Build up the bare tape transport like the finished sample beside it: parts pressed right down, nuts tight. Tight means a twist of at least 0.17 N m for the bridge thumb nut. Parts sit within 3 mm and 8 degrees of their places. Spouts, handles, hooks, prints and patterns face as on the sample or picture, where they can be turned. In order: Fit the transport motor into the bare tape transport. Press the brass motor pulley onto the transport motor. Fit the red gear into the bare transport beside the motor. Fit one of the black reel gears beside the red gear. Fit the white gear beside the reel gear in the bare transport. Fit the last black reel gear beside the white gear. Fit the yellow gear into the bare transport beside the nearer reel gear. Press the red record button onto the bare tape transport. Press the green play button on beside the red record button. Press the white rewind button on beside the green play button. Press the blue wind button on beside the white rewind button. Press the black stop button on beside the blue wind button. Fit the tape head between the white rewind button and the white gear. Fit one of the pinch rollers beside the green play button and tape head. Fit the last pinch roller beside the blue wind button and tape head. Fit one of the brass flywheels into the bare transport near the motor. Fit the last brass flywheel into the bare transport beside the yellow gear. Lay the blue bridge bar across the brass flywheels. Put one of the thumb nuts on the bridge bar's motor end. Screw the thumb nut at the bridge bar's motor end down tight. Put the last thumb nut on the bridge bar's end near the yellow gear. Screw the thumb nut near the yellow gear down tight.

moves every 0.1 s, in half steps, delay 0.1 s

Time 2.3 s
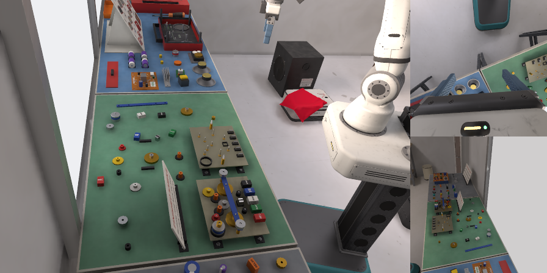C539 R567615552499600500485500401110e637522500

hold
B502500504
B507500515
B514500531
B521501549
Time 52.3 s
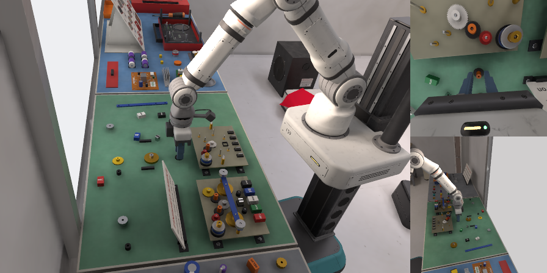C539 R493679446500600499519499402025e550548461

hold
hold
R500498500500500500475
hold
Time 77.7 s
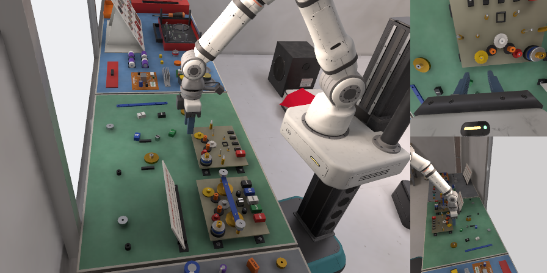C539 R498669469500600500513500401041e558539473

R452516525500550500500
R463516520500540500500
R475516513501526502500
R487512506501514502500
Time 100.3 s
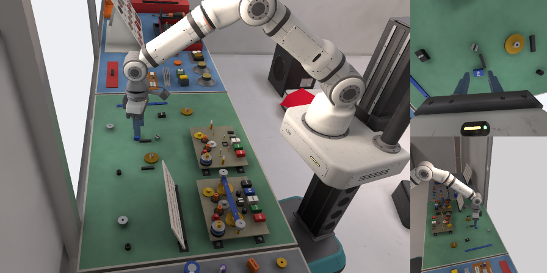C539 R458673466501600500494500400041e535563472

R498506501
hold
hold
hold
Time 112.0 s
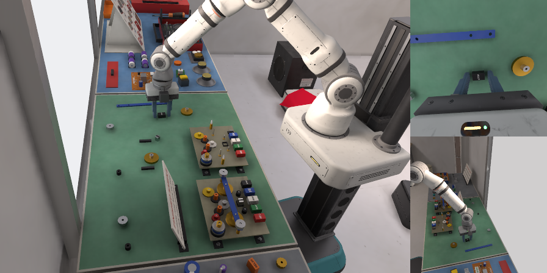C539 R474681501500600500596500528041e540558490

hold
hold
hold
hold
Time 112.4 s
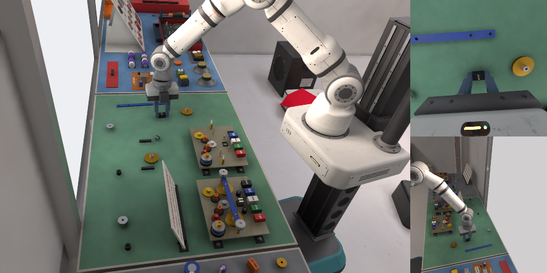C539 R474681501500600500596500528027e540558490

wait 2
R504488498
R509476496
R524460490500502500500
R541450484
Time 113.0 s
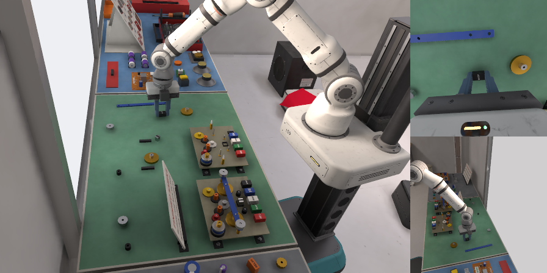C539 R475679500500600500596500528027e542556490

R559442476500502500500
R576442469499504498500
R587450464499504498500
R592464462500504500500
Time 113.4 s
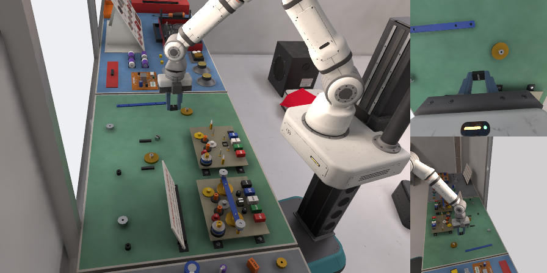C539 R487667495500600500597500526027e554543487

R595480463500504500500
R595494463499504498500
R594500461501504497500
R592500462501504497500
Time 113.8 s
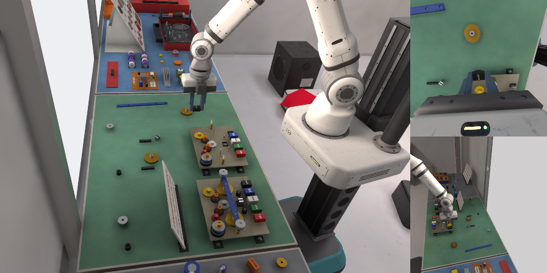C539 R507662487499600500597501523027e568533482

R591498463499504498500
R588500466
R574508470500502500500
R558516477500502500500
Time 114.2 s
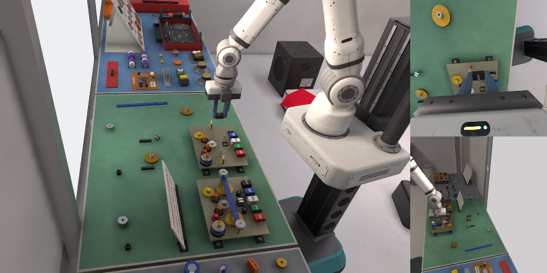C539 R525662480500600500598500521027e580527479

R535526485
R518530492
R509528496500502500500
R504522498
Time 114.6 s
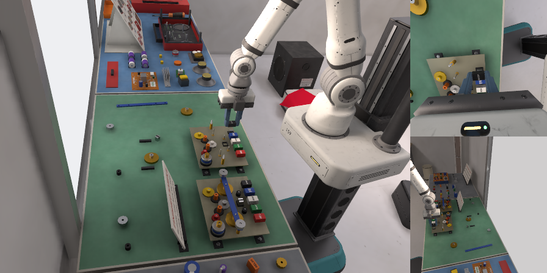C539 R536667476500600500598500520027e580526477

hold
hold
hold
hold
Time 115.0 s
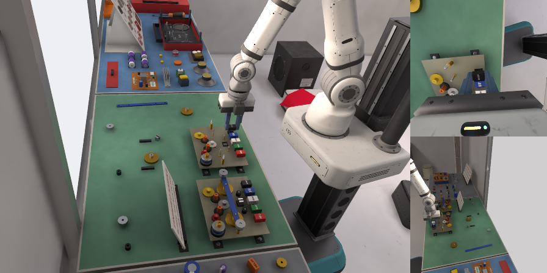C539 R537670475500600500598500519027e578528477

R500502500
R501504502
R499506503
R499508503
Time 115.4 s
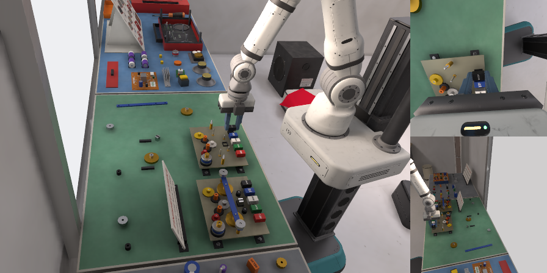C539 R537671476500600500598500519027e577528477

R500508500
R502508499
R500508500
R500508500
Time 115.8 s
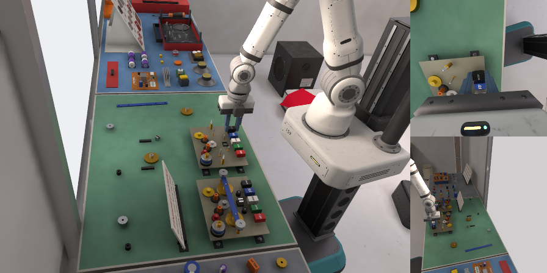C539 R537672476500600500598500519027e575529477

R500506500
hold
hold
R500508500
R500514500
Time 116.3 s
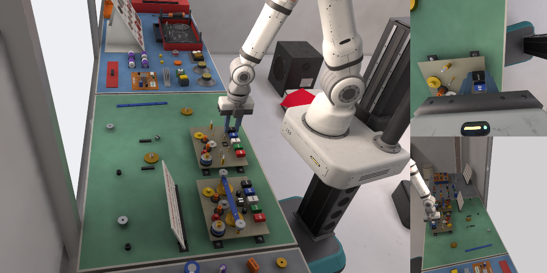C539 R537673476500600500598500519027e574529477

R500518500
R500520500
R498522501
R498520501
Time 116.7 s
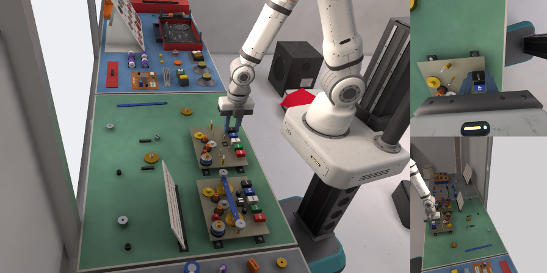C539 R537674476500600500598500519027e574529477

R498514501
R500508500
R498504501
R498500501500498500510
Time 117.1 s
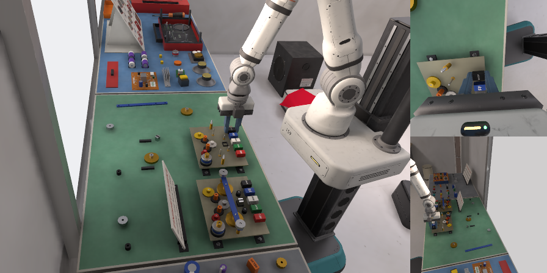C539 R537674476500600500598500519027e574529477

R498500501500498500508
hold
hold
hold
hold
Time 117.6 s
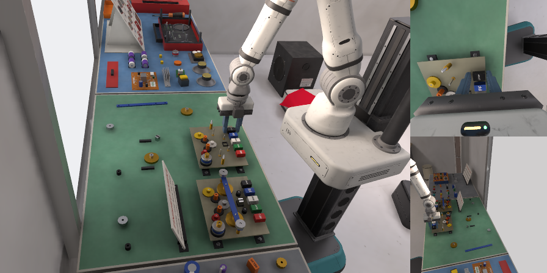C539 R536674476500600500598500520035e574529477

R500490500500502500500
R500478500
R495466498500508500500
R486460497500516500492
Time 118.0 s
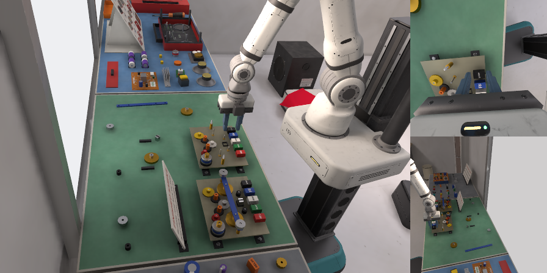C539 R536670476500600500598500518035e576528477

R474464496500528500500
R463470494500540500500
R451484493500552500500
R444494492502558499500
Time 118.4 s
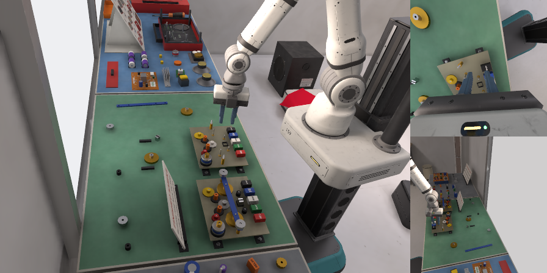C539 R530663475500600500600500493027e581526477

R440500491502562499500
R440500491500564500500
R442500493500564500500
R442502493500564500500
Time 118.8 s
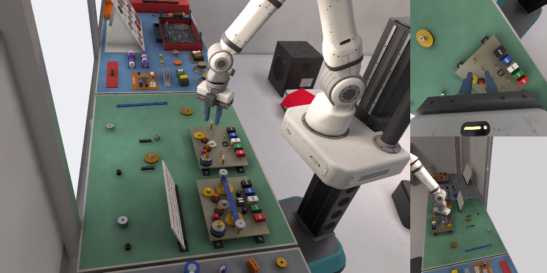C539 R517663473500600500586500449027e574529476

R440502491501564502500
R440504491501564502500
R441506491500564500500
R441510491500564500500
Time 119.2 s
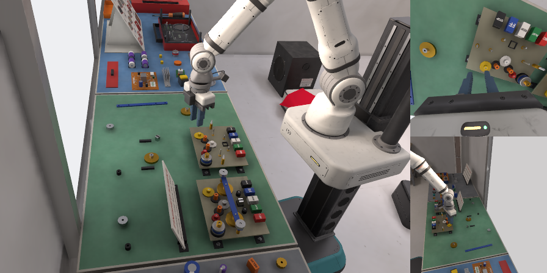C539 R504663471500600500552500415027e566534475

R440514491501562502500
R440516491501562502500
R440518491500564500500
R442518493500564500500
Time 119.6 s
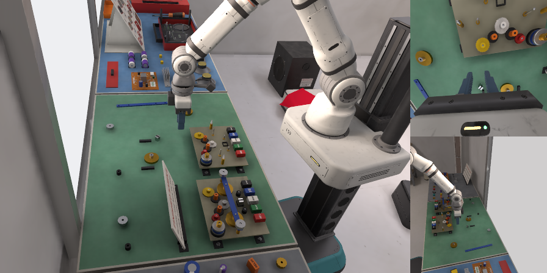C539 R491667469500600500507500400027e557540473

R442520493501562502500
R444518492501560502500
R453518492500552500500
R463518494500540500500
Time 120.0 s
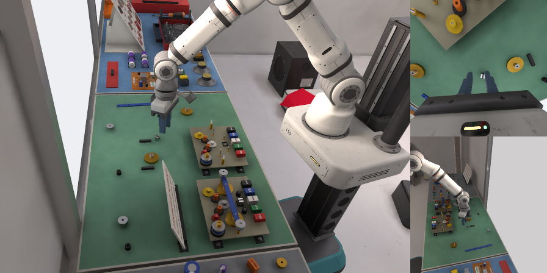C539 R478671467500600500462500407027e548548472

R477516497501526502500
R488512499501514502500
R496508500500506500500
R498504501500502500500
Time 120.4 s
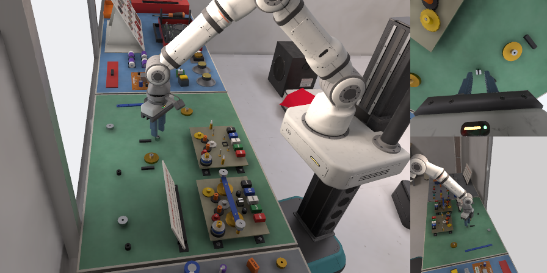C539 R474674466500600500446500416027e543553472

R500502500
hold
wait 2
R500504500
R500510500
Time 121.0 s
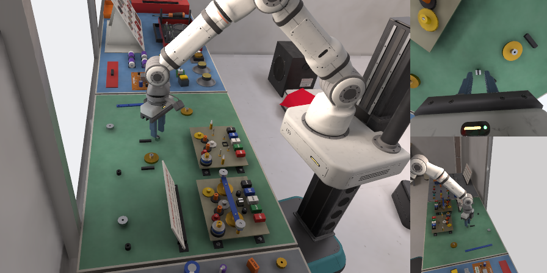C539 R474675466500600500446500416027e543554472

R502516499
R502518499
R500518500
R500514500
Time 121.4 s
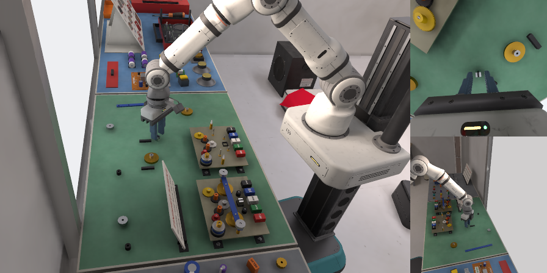C539 R474678466500600500446500416027e542555471

R500510500
R500506500
R500504500
hold
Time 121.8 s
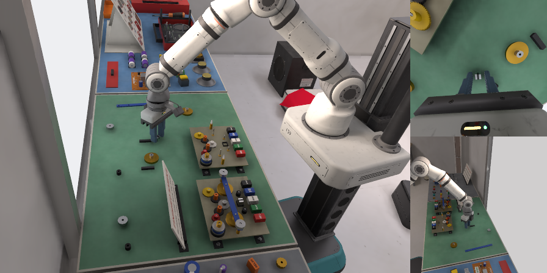C539 R474680466500600500446500416027e541556471

R500500500500500500473
hold
hold
hold
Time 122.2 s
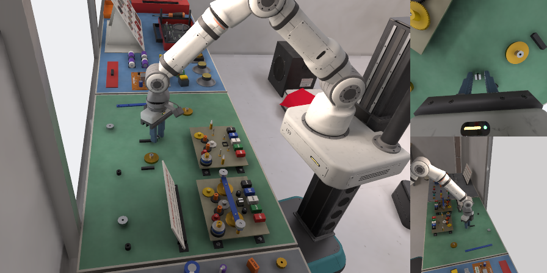C539 R474680466500600500446500416027e540557471

hold
hold
hold
hold
R504488500
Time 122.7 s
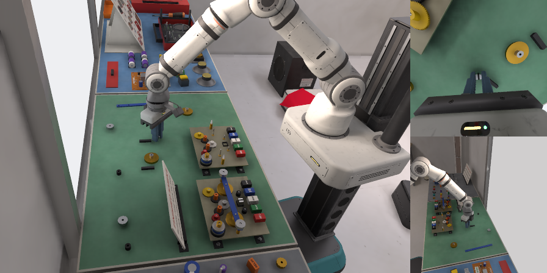C539 R474680466500600500446500416012e540557471

R511476500500496500500
R527460497500490500500
R545450493500484500500
R568444490500474500500
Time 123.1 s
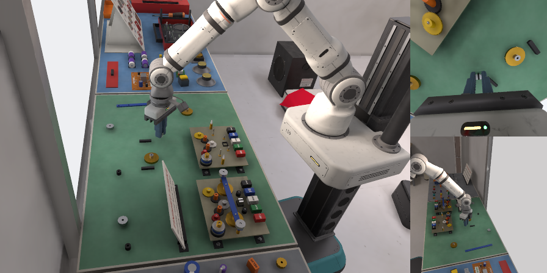C539 R476676466500600500449500414012e544552471

R583446490500468500500
R594458490499464498500
R600472489499462498500
R601488486499460498500
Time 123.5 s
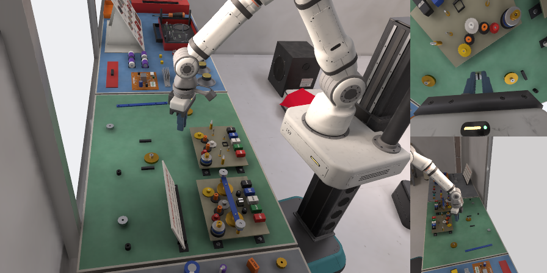C539 R496664463499600500473500404012e558539471

R603500486499460498500
R600508489499462498500
R594514490499464498500
R581520491500470500500
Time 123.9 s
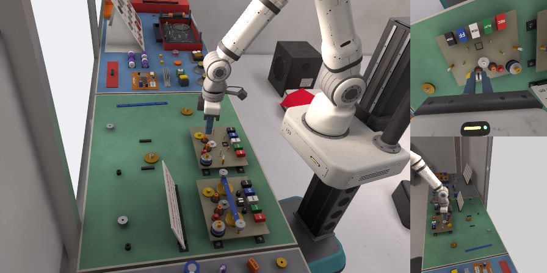C539 R518664461500600500503500400012e571531470

R564524492500476500500
R541522493500484500500
R523520497499492498500
R511516500
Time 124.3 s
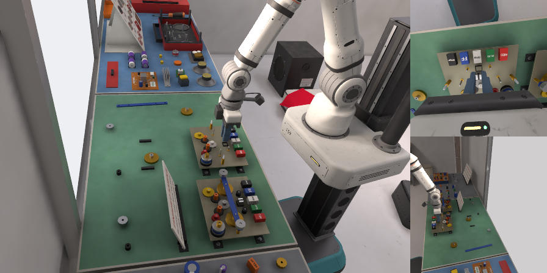C539 R530669459500600500519500402012e575529469

R503512501
hold
hold
hold
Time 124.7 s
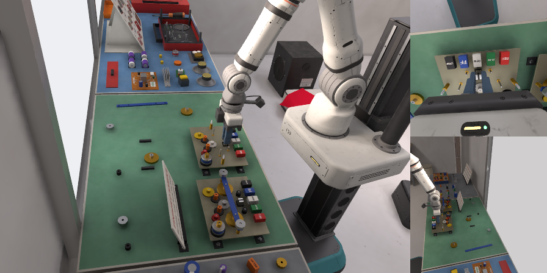C539 R531671459500600500519500402012e573530468

hold
R499502498
R499506498
R500508500
R500508500
R502506499
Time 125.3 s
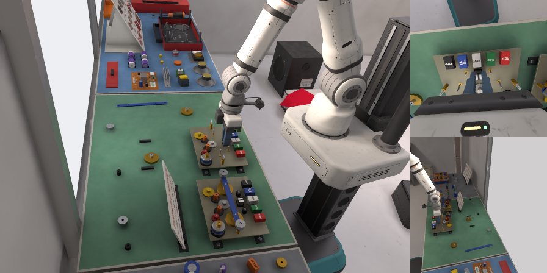C539 R531673459500600500519500402012e572531468

R502506499
R500506500
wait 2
R500510500
R500514500
R500518500
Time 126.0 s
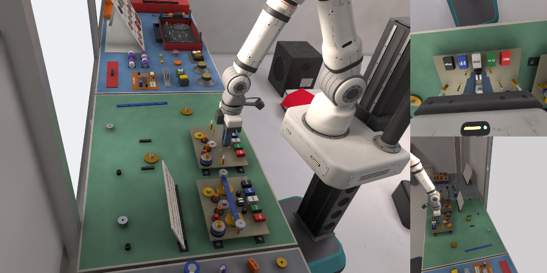C539 R531673459500600500519500402012e572531468

R500522500
hold
R499512498
R499508498
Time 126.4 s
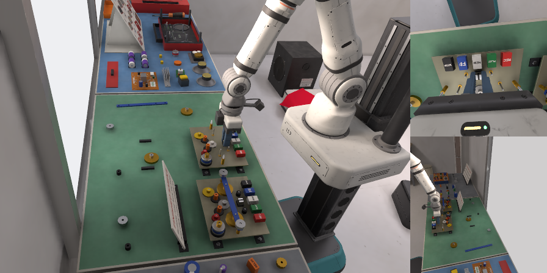C539 R531674459500600500519500402012e571532468

R499502498
R499500498
R499498498500498500510
R499498498500498500508
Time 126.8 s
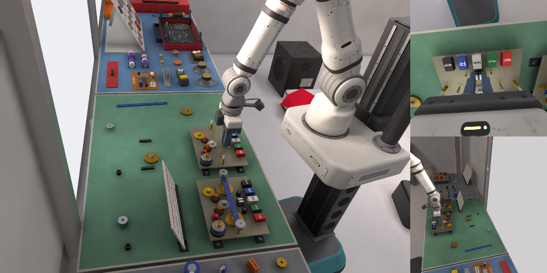C539 R531674459500600500519500402012e571532468

R499498498500500500500
hold
hold
hold
R500488500
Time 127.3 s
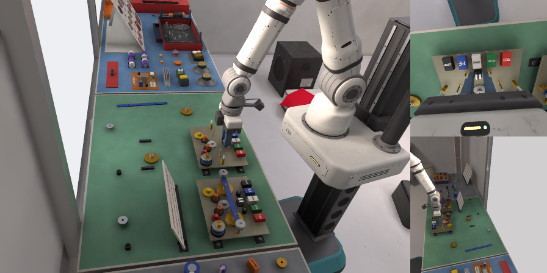C539 R531674459500600500519500402020e571531468

R499476498
R493460490
R485446476500500500506
R470436456
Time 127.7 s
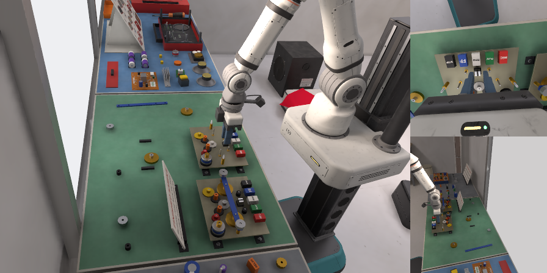C539 R530669458500600500519500402020e575529468

R458434440
R449440424
R443450414
R439466411
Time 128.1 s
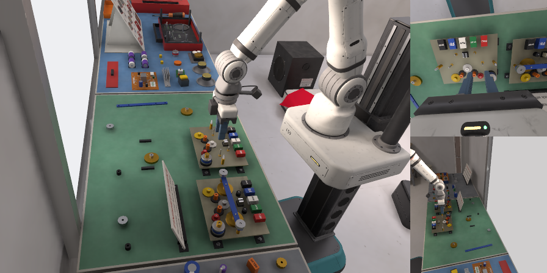C539 R522655445500600500519500402026e581527465

R439482411
R439494411
R441500410
R441500410
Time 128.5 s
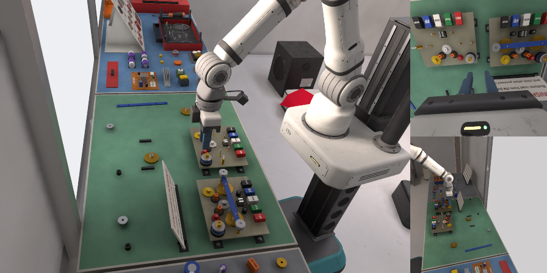C539 R509650426500600500519500402026e574532457

R439500411
R439500411
R439500411
R441500410
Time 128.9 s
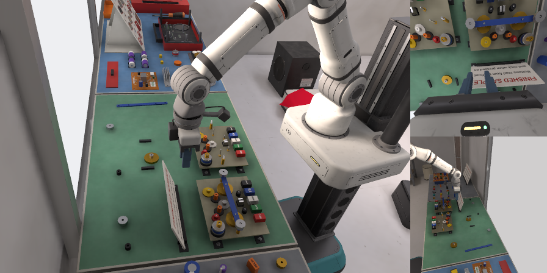C539 R496650406501600500519500402026e564542446

R440504413
R439514411
R439526411
R441540410
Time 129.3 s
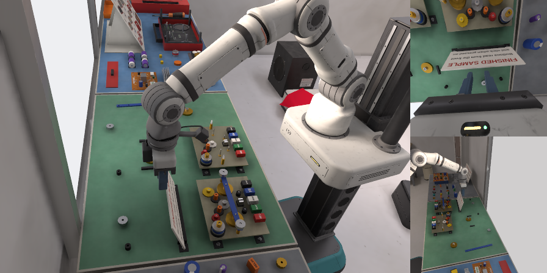C539 R483651386501600500519500402026e554556434

R443550414
R447558425
R458562438
R472558460
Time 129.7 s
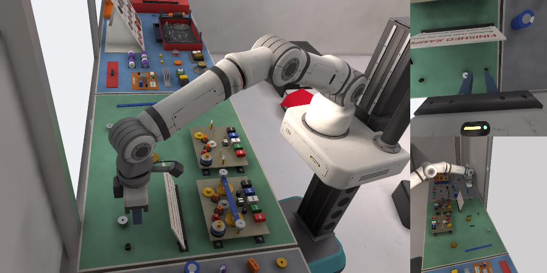C539 R471662368501600500519500402026e544583422

R484552479
R493536490
R498524496
R500512500
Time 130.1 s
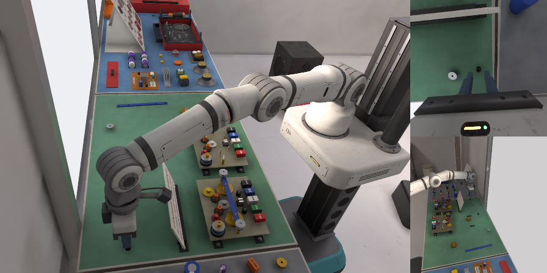C539 R467672362501600500520500402026e540601418

hold
hold
hold
R500504500
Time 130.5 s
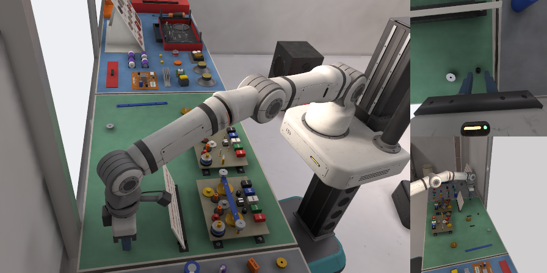C539 R467674362500600500520499402026e540602418

R500510500
R500516500
R501520502
R501520502
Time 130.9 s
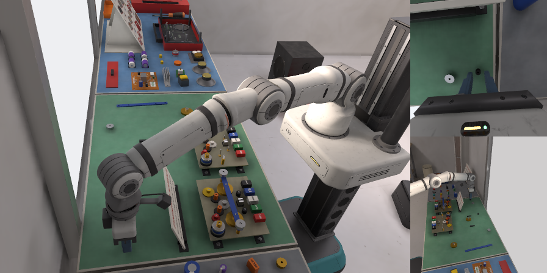C539 R467677362500600499520499402026e540603418

R500516500
R500512500
hold
R500502500
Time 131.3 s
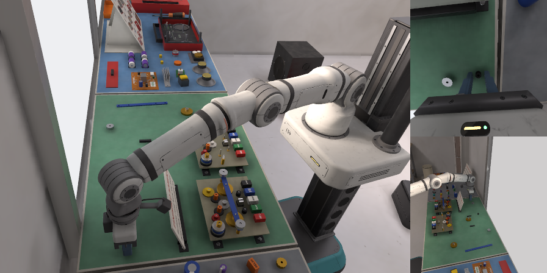C539 R467681362500600500520499402026e540605418

R500500500501500502473
hold
hold
hold
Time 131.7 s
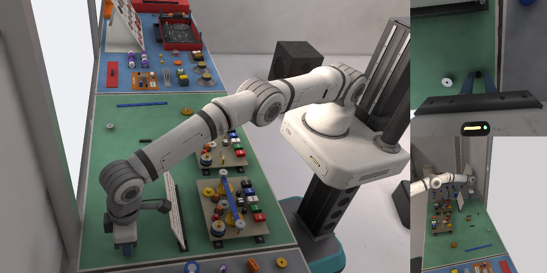C539 R467681362499600500520500402023e540604418

hold
hold
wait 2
R503488501
R503474503
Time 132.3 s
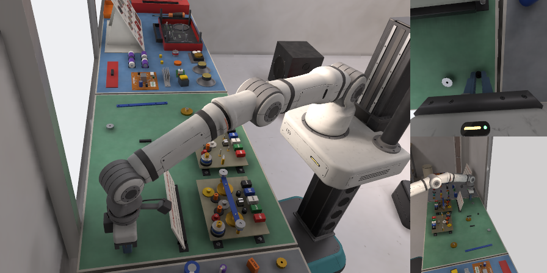C539 R467681362500600500520500402012e540604418

R508454509
R515442520
R528428538
R539422555
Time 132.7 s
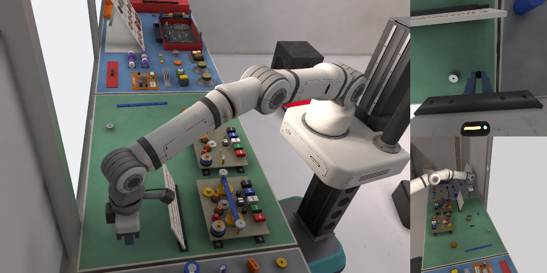C539 R469672364499600500520500402012e542593419

R553420571
R559426581
R564438586501500497500
R565454585
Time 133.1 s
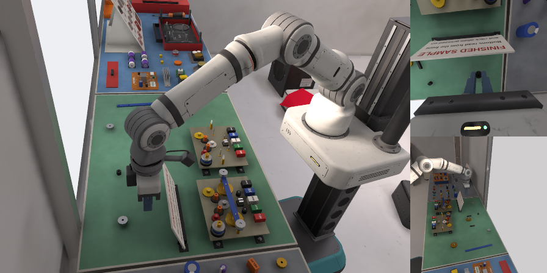C539 R479656378499600499520500402012e551564429

R564474586
R564488586
R564498586
R564500586
